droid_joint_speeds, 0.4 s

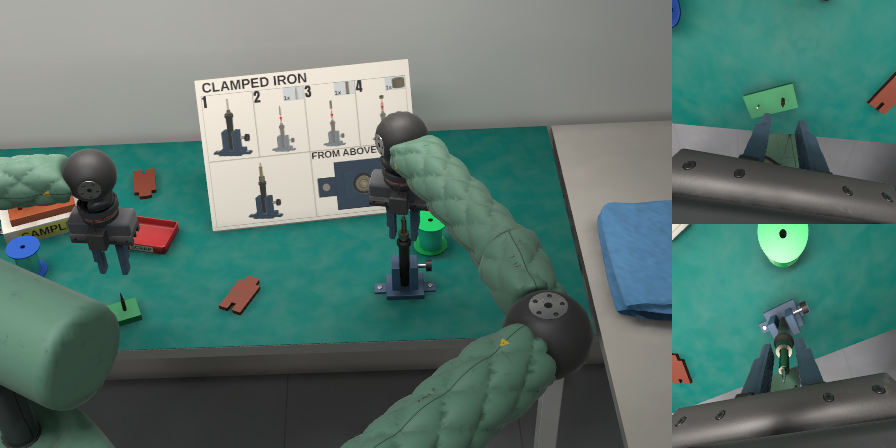R joints 91 16 -93 77 -89 88 -143, 888 62 943, 0 0 -100, 40 -92 0, 27. L joints 92 84 -96 129 -93 87 -106, 551 456 925, 0 0 -100, 49 -87 0, 30. Torso joints 616. Base. Camera -296 -757 2228, 58 48 -66, 59 -80 -6

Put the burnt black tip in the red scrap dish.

[0.00, 0.00, 0.00, 0.00, 0.00, 0.00, 0.00, 1.00, 0.00, 0.00, 0.00, 0.00, 0.00, 0.00, 0.00, 0.72, 0.000, 0.000, 0.000, 0.000]
